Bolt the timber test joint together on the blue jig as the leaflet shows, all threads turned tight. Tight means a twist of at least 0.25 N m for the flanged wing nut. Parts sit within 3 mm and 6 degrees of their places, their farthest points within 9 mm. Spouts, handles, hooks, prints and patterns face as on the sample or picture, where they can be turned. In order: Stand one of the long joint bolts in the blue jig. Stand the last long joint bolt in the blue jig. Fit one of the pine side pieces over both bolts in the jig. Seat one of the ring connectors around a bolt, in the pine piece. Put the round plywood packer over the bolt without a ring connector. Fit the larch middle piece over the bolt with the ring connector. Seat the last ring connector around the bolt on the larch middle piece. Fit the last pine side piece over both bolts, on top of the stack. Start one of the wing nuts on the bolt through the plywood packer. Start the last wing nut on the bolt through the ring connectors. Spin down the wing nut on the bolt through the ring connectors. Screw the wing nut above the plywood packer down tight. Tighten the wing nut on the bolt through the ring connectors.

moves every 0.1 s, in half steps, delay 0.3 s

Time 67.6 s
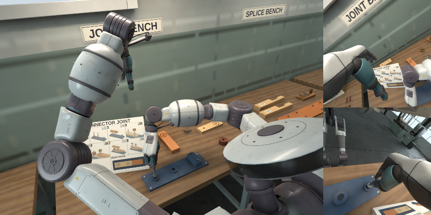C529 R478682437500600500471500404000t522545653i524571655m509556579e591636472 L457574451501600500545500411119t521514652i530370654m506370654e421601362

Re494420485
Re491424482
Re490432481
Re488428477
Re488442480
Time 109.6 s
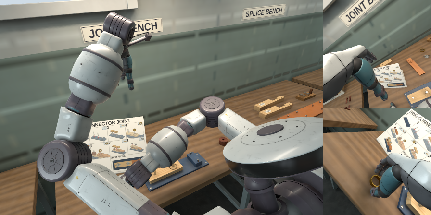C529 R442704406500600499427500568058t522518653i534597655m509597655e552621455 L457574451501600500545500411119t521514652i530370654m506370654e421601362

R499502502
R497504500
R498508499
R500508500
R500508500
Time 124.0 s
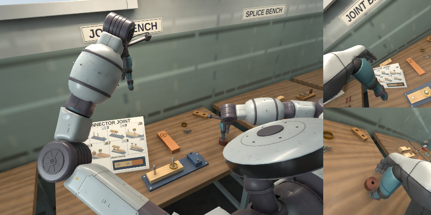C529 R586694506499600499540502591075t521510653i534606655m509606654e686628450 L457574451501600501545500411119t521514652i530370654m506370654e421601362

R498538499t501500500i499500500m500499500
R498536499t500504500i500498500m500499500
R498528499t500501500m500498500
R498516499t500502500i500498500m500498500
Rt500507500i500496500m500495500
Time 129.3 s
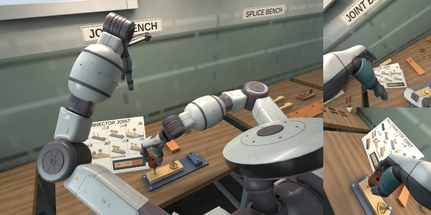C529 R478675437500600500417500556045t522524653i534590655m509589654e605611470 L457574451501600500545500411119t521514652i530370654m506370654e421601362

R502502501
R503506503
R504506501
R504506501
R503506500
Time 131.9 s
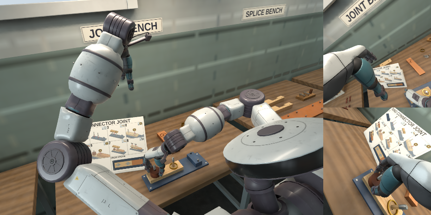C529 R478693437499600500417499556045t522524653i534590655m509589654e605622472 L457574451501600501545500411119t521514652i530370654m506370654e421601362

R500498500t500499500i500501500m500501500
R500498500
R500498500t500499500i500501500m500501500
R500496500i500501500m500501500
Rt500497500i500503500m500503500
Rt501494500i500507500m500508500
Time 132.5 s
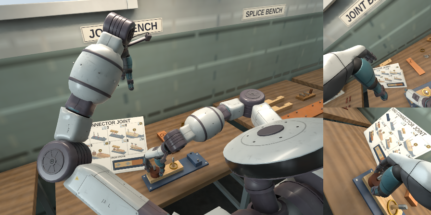C529 R478693437499600500417500556048t521522653i534591655m509591655e605622472 L457574451501600501545500411119t521514652i530370654m506370654e421601362

Rt500492500i500509500m500509500
Rt500495500
hold
R500498500t500501500i499500500
R500480500t500497500i499503500m500503500e503482497 Le500500500
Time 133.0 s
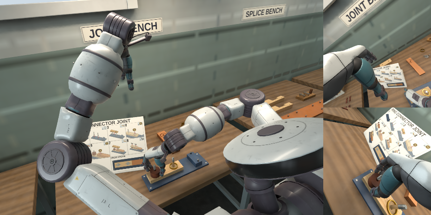C529 R478692437499600500417499556061t522517653i534598655m509598655e605622472 L457574451501600501545500411119t521514652i530370654m506370654e421601362

R500458500t500494500i500506500m500507500e502468494
R500428500t500492500i500508500m500508500e505454491
R502410504500498500500e513450490
R513408526500484500500e543462494
R525426551500468500500e569482497
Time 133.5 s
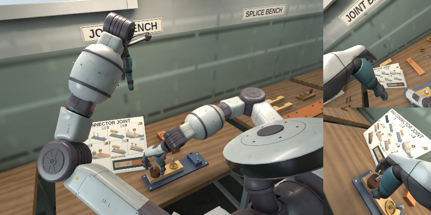C529 R478689438499600500417499556071t521512653i533604655m509604655e605619472 L457574451501600500545500411119t521514652i530370654m506370654e421601362

R536450576500464500500
R544474592498466499500
R544490598497466500500
R543498599499464502500e567534500
R539504601500464500500e553540502
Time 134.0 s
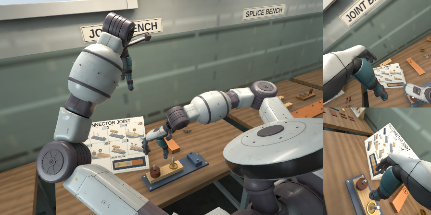C529 R483669446500600501409499541082t521507653i533609655m509609655e617611471 L457574451501600501545500411119t521514652i530370654m506370654e421601362

R534510600500464500500e534542502
R528520602500464500500
R522530603500462500500
R513534601500462500500
R509542597500462500500e467548509
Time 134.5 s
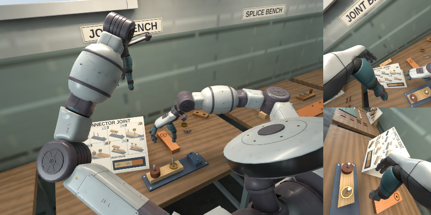C529 R493668472499600500401499511082t521507653i533609655m509609655e633621471 L457573451501600501545500411119t521514652i530370654m506370654e421601362

R501550594501466498500e451542509
R500556592501468498500e445542507
R498562581501466498500e442546505
R500566570502466501500e437546505
R499562546503474500500e452536502
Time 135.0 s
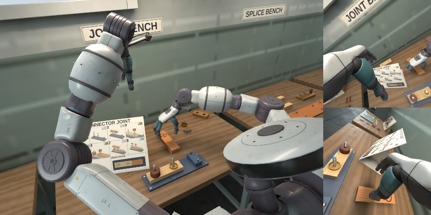C529 R497677497499600500402499478082t521507653i533609655m509609655e628634473 L457574451501600501545500411119t521514652i530370654m506370654e421601362

R499546523503484500500e472522500
R499526504501492498500e488510498
hold
hold
hold
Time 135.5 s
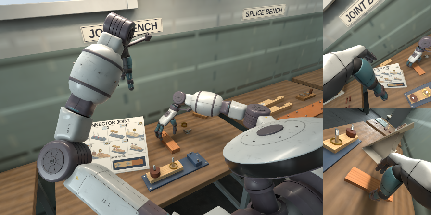C529 R496693512499600500411499455082t521507653i533609655m509609655e615645474 L457574452501600500545500411119t521514652i530370654m506370654e421601362

R499512502t500503500m500498500
R499524502t500505500i500496500m500495500
R499536502500502500500
R499538502
R500538500t500502500i500501500
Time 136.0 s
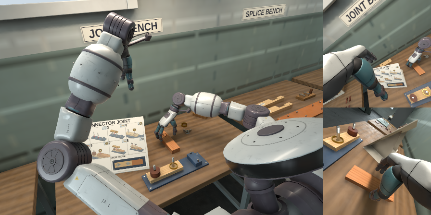C529 R496694512500600500411500454081t521507653i533609655m509609655e615645474 L457574451501600501545500411119t521514652i530370654m506370654e421601362

R500528500503500500500t500506500i500498500m500497499
R500514500t500499500i500501500m500499500
R500506500t500499500i500498500
Rt500497500m500501500
Rm500501500
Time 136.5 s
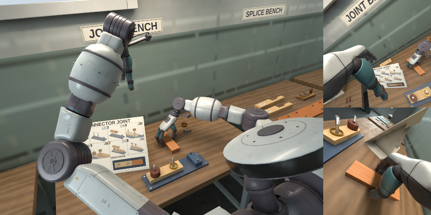C529 R496703513500600500411500455071t521513653i533606655m509604655e615650474 L457574451501600501545500411119t521514652i530370654m506370654e421601362

Rt500501500m500498500
Rt500505500i500496500m500495500
hold
Rt500504500i500496500m500495500
Rt500504500i500495500m500495500
Rt500504500i500495500m500495500
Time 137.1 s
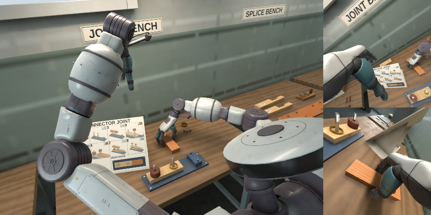C529 R496704513500600501411500455066t521515653i533602655m509601655e615650474 L457574451501600501545500411119t521514652i530370654m506370654e421601362

Rt500504500i500495500m500495500
Rt500499500i500495500m500499500
Ri500494500
Rt500504499i500498499m500498499
Rt501515498i500495499m500493498
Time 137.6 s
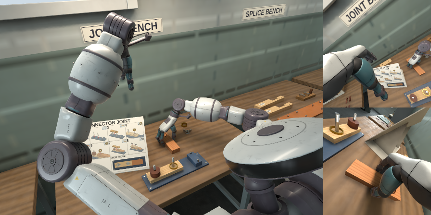C529 R496704513500600501411500455056t521519653i533596655m509595655e615650474 L457574451501600501545500411119t521514652i530370654m506370654e421601362

Rt502525496i499491498m500489497
Rt502526495i499489498m499488497
Rt502526495i499487498m499487497
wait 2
Re502480501
Re500456503
R500498500e497442503
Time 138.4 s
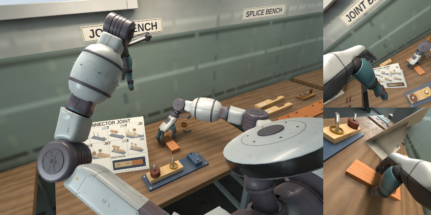C529 R496704513500600501411500455052t522521653i534593654m509593654e615650474 L457574451501600501545500411119t521514652i530370654m506370654e421601362

Re496440502
Re496438499
Re491438498
R498498499e487442497
Re485446496
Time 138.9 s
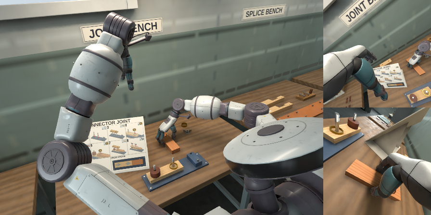C529 R496704513500600501411500455052t522521653i534593655m509593654e614640474 L457574451501600501545500411119t521514652i530370654m506370654e421601362

Re484446495
Re481442492 Le500500500
Re479446491
Re478448490
Re474446487
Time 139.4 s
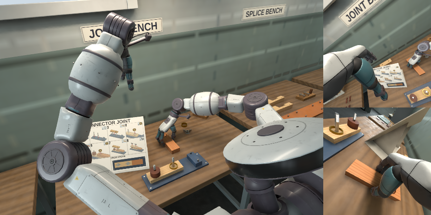C529 R496704513500600501411500455052t522521653i534593655m509593654e611626473 L457574451501600500545500411119t521514652i530370654m506370654e421601362

Re472452487
hold
hold
hold
hold
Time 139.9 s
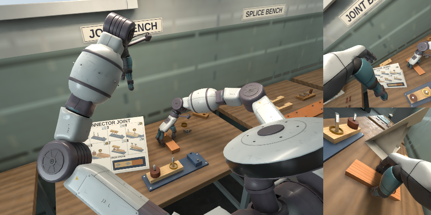C529 R496704513500600501411500455052t522521653i534593655m509593654e605612471 L457574451501600500545500411119t521514652i530370654m506370654e421601362

hold
R500480497500498500500
R502462494500490500500e514504501
R506444479500470500500e518524507
R516442461497452500500e514542511
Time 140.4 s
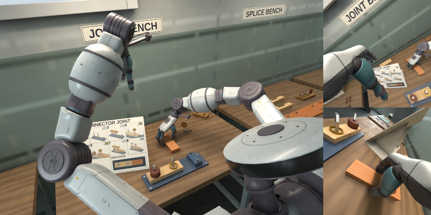C529 R496704513500600501411500455052t522521653i534593655m509593654e605612470 L457574451501600500545500411119t521514652i530370654m506370654e421601362

R522440441497444500500e521540509
R529442426498442499500e525534507
R532446413498440499500e522514502
R533450408498438499500e508494499
R532452407498436499500t501525496m500487497e501478496
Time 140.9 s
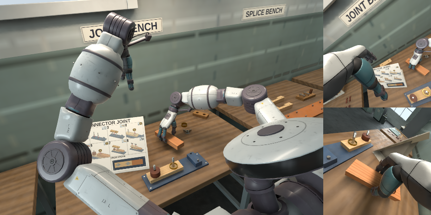C529 R499692505500600500427500432052t522521653i534593655m509593654e609617472 L457574451501600501545500411119t521514652i530370654m506370654e421601362

R530450409498434499500e494474495
R533452408497434497500e492472494
R532456407497436497500e492474494
R532458407498438499500e494478495
R532466410498440499500e491480495
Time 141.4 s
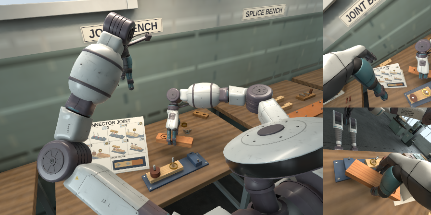C529 R507679483499600501473501404052t522520653i534593655m509593654e613615472 L457574451501600501545500411119t521514652i530370654m506370654e421601362

R528484425497440497500e481482495
R519502445497442497500e469478493
R508522468497460497500e474492497
R503530484500480497500
R501522496
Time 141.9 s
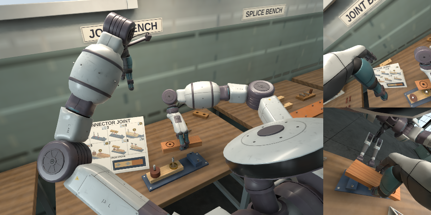C529 R515670461499600501527501404052t521520653i534593655m509593654e612610470 L457574451501600500545500411119t521514652i530370654m506370654e421601362

R501508498498498499500
hold
hold
hold
hold
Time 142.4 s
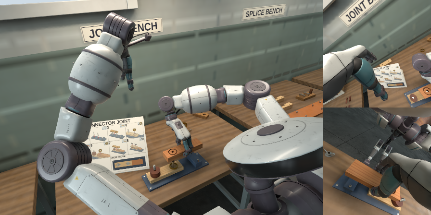C529 R517675457500600500545500411052t521520653i534593655m509593654e608610470 L457574451501600500545500411119t521514652i530370654m506370654e421601362

R500502500
R500504500
R500508500
R498508499
R498508499
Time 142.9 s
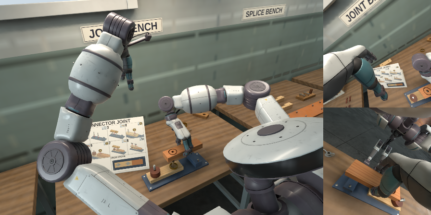C529 R516676457501600499545499411052t521520653i534593655m509593654e608610470 L457574451501600501545500411119t521514652i530370654m506370654e421601362

R500508500
R500508500
R500508500
R500508500
R501508498
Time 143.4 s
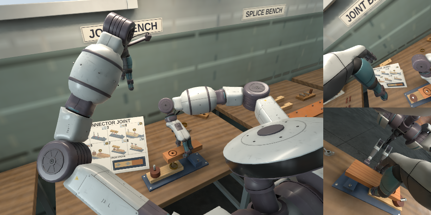C529 R516678457501600500545499411052t521520653i534593655m509593654e608612471 L457574451501600501545500411119t521514652i530370654m506370654e421601362

R501506498
hold
hold
hold
R500518500e497502500
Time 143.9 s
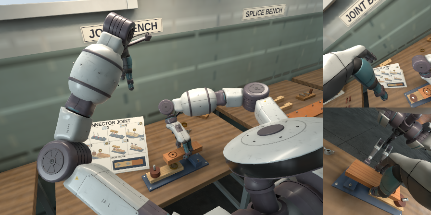C529 R516680456501600499545499411052t521520653i534593655m509593654e608613471 L457574451501600501545500411119t521514652i530370654m506370654e421601362

R500538500e496510502
R500550500e496522505
R500544500e499522504
R500526500e500514503
Re502506501
R500498500
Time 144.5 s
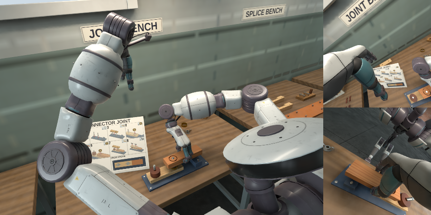C529 R516688457501600499545499411052t521520653i534593655m509593654e607615471 L457574451501600501545500411119t521514652i530370654m506370654e421601362

hold
hold
R500504500
R500508500
R500512500
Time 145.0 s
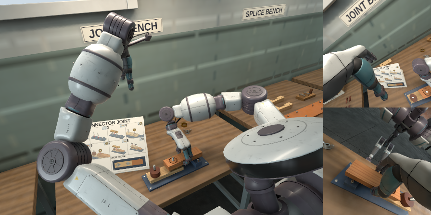C529 R516690456501600499545499411052t521520653i534593655m509593654e607617472 L457574451501600501545500411119t521514652i530370654m506370654e421601362

R500514500
R500516500e494504501
R500516500e500502500
R500512500
R500512500
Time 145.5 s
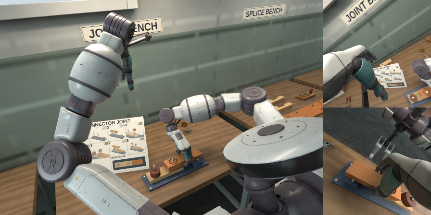C529 R516693457500600499545499411052t521520653i534593655m509593654e607619472 L457574451501600501545500411119t521514652i530370654m506370654e421601362

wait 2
R500506500t502519497i499491499m499490498
R499502502t501507499i500497499m500497499
R499500502t500499500i500501500m500501500
hold
R500498500t500499500
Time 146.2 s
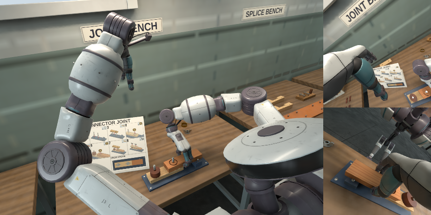C529 R516694456500600500545500411052t522520653i534593655m509593655e607619472 L457574451501600501545500411119t521514652i530370654m506370654e421601362

Rt500499500i500501500m500501500
Rt500497500i500503500m500503500
Rt500494500i500507500m500507500
Rt500493500i500509500m500509500
Rt500495500i500506500m500506500
Rt500498500
R500496500t500502500i500498500m500498500
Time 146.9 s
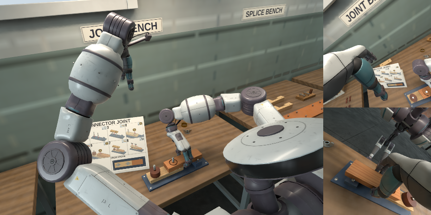C529 R516693456500600500545499411062t522516653i534598655m509598655e607619472 L457574451501600501545500411119t521514652i530370654m506370654e421601362

R500476500
R500452500e507474495
R500422500e508454491
R500404503500504500500e509450489
R502418523500526500500e526466493
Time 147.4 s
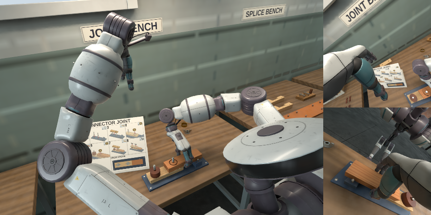C529 R516692457501600499545499411069t521513653i534602655m509603655e607618472 L457574451501600500545500411119t521514652i530370654m506370654e421601362

R506450546500552500500e544482497
R510480580500564500500e551498500
R512500603500564500500e544508503
R514516612500566500500e543516504
R513520611500568500500e542516503
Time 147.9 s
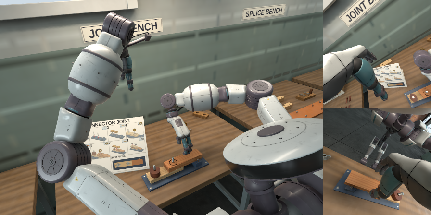C529 R517673461500600500529500404068t522513653i534602655m509602655e612609470 L457574451501600501545500411119t521514652i530370654m506370654e421601362

R514522612503568500500e543518501
R513524614503568500500e536516501
R513524614503570500500e534512499
R513524614502570501500e530516501
R513522614502570501500e530512498
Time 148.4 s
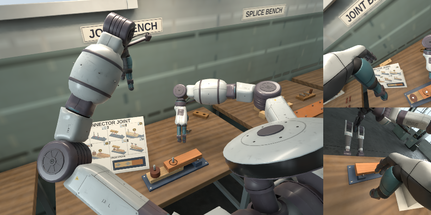C529 R520675488501600499471500404068t522513653i534602655m509602655e622612471 L457574451501600501545500411119t521514652i530370654m506370654e421601362

R513524614503570500500e524524502
R512524613503570500500e520530504
R513524614504570501500e519522502
R515522615504570501500e509506502
R513524614504568501500e499502502
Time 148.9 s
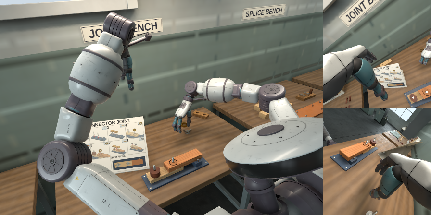C529 R523680517501600499421500439068t522513653i534602655m509602655e628616471 L457574451501600501545500411119t521514652i530370654m506370654e421601362

R510528611503566500500
R510530608503564500500
R510538596503564500500e487502500
R508546576506562499500e492494501
R503546547506546499500e496492499
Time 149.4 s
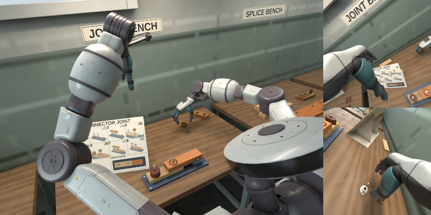C529 R527686546501600498400500495068t522513653i534602655m509602655e628620472 L457574451501600501545500411119t521514652i530370654m506370654e421601362

R501536521504528501500
R501526506503512500500
hold
R500502500
hold
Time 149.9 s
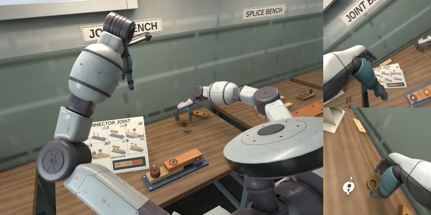C529 R528695563500600499408500539068t522513653i534602655m509602655e625620472 L457574451501600501545500411119t521514652i530370654m506370654e421601362

R501502498t500501500i500498500m500498500
R500514500t500505500i500495500m500495500
R501526498m500495500
R501534498t500504500i500495500m500495500
R501530498t500499500i500499500m500499500
